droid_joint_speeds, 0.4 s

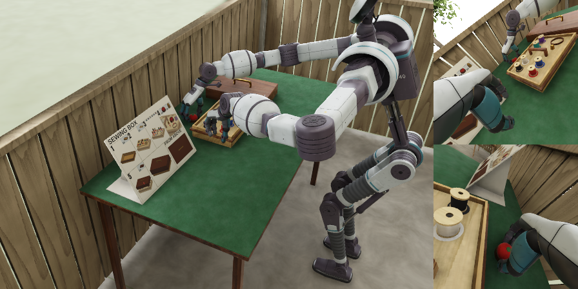R joints 94 7 -78 54 82 -51 -27, 873 170 27, 0 -1 -100, 39 92 -1, 41, tips 21 25 153, 30 88 154, 6 86 154. L joints 88 92 -75 123 74 -42 15, 575 424 158, 0 0 -100, -92 38 -1, 50, tips 21 -23 153, 30 -93 155, 6 -93 155. Torso joints 451. Base. Camera -146 1710 1158, 40 -71 -58, -87 -50 1

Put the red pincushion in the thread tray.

[0.01, 0.01, 0.00, 0.02, 0.00, -0.01, 0.02, 0.78, 0.000, 0.000, 0.000, 0.000, -0.002, 0.001, 0.000, 0.000, 0.000, 0.00, 0.00, 0.00, 0.00, 0.00, 0.00, 0.00, 0.58, 0.000, 0.000, 0.000, 0.000, 0.000, 0.000, 0.000, 0.000, 0.000, 0.000, 0.000, 0.000, 0.000]
